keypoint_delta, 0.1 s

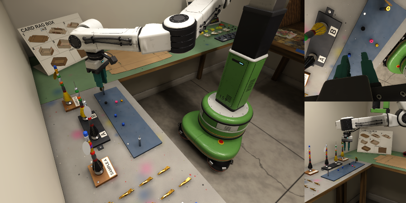R -224 459 663, 0 100 -1, 32 1 95, 25. Base. Camera 1447, 0 65 76, 100 0 0

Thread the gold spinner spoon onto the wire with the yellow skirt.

R489512533493499503507499497 B500500500
